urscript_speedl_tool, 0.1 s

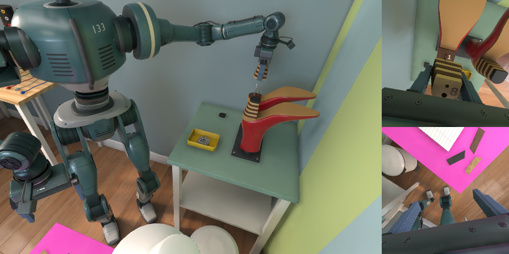R -335 531 299, 0 100 0, -84 0 -54, 110. L 313 401 848, 0 100 1, -33 1 -95, 54. Base. Camera 731, 2 64 77, 100 -3 0

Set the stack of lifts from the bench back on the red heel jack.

speedl(in_tool([0.000, 0.000, 0.000, 0.00, 0.00, 0.00]), a=5) # right
rq_move(0) # right
speedl(in_tool([0.006, 0.000, 0.065, 0.00, 0.00, 0.00]), a=5) # left
rq_move(154) # left
set_base([0.000, 0.000, 0.00])
